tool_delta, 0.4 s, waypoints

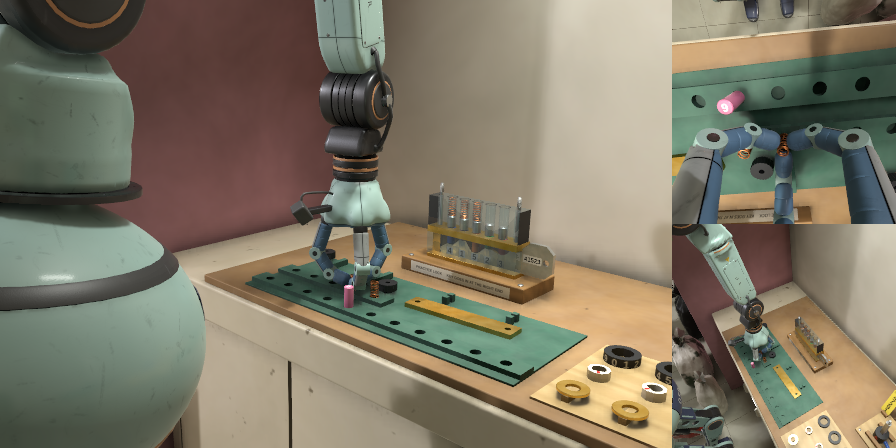R 26 327 892, -1 100 -1, -17 1 99, 10, tips 0 -13 133, 10 6 133, -12 7 133. Base. Camera 341, 0 26 97, 100 -1 0

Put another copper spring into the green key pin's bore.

R500500500500500500490t500505497i493496495m507497496 B500500500
